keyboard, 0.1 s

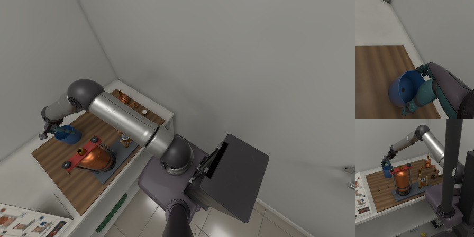R -697 692 311, 0 100 4, -100 0 3, 96, tips 15 -13 123, 21 104 125, 4 104 125, -12 105 121, -28 103 103. Base. Camera 1548, 0 86 51, 100 0 0

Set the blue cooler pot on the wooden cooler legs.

> r1 x13 thumb 0 -6 -1 index 0 9 0 middle 0 10 -1 ring 0 5 0 little -1 4 -2
